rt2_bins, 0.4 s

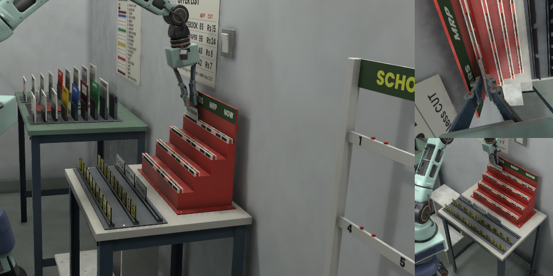R 625 302 249, 21 7 -98, -93 -29 -22, 12. Base. Camera 509 -1495 572, 10 97 -24, 99 -9 5

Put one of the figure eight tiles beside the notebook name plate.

0 103 110 133 128 129 128 233 128 128 128
